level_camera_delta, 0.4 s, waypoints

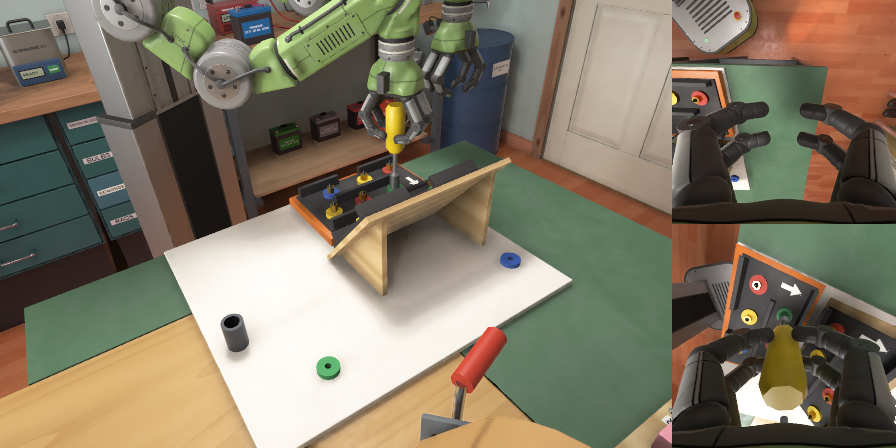R 82 380 786, -1 100 1, 82 2 -58, 16, tips 18 -17 130, 18 15 131, -18 15 131, -18 -15 131. L 221 372 970, 0 100 0, 86 0 51, 30, tips 18 23 131, 18 -23 131, -18 -22 130, -18 23 131. Base. Camera 529, -4 59 81, 100 7 0

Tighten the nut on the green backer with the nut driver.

R499500500499493500506t500496500i500503500m500503500r500497500 L500500500500500500501t500500500i500500501m500499501r500500501 B500500500
